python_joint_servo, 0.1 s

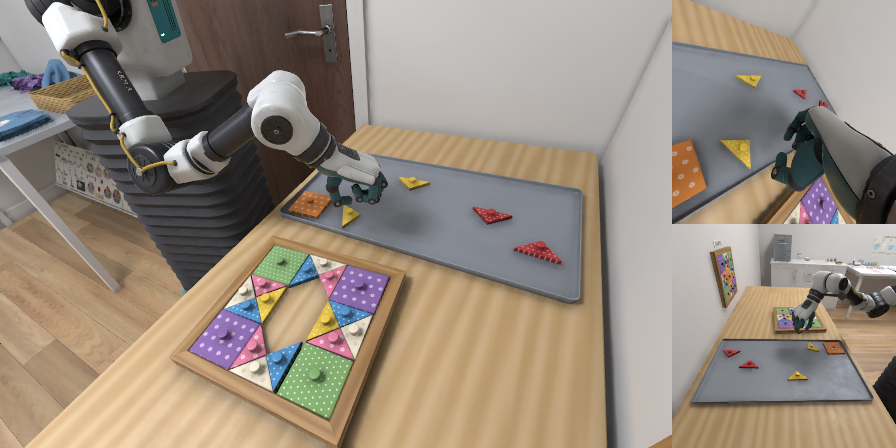R joints 28 24 96 36 -84 -14, 559 -329 73, 0 1 -100, 94 33 0, 10, tips 18 29 106, 18 65 108, 6 43 74, -10 41 66, -21 39 60. Torso joints 291. Base. Camera 639 -799 440, -20 73 -65, 98 17 -11
arm.servo_j([0.489, 0.423, 1.684, 0.622, -1.459, -0.247])
arm.gripper.move(0.010)
arm.move_thumb(0.018, 0.029, 0.106)
arm.move_index(0.018, 0.065, 0.108)
arm.move_middle(0.006, 0.043, 0.074)
arm.move_ring(-0.010, 0.041, 0.066)
arm.move_little(-0.021, 0.039, 0.060)
torso.move(0.291)
base.move(0.000, 0.000, 0.000)

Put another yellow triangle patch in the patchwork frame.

arm.servo_j([0.545, 0.232, 1.644, 0.329, -1.468, -0.135])
arm.gripper.move(0.011)
arm.move_thumb(0.018, 0.028, 0.106)
arm.move_middle(0.006, 0.043, 0.073)
arm.move_ring(-0.010, 0.041, 0.065)
